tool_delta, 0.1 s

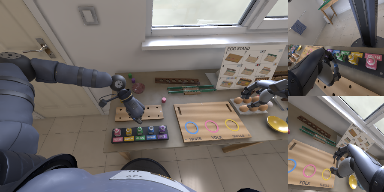R 436 362 251, 0 100 0, 16 0 99, 29, tips 15 25 124, 23 69 125, 6 69 125, -10 40 66, -22 39 59. L -48 526 242, 0 100 0, -75 0 66, 3, tips 18 -34 106, 18 -58 107, 6 -45 63, -10 -43 56, -22 -42 51. Base. Head 9 53. Camera 1396, 0 79 61, 100 0 0

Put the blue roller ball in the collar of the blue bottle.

R500500500500500500499t500500500i500500500m500500500r500500500l500500500 L487452495500500500497t501494497i501507496m500500501r500500500l501500500 B500500500
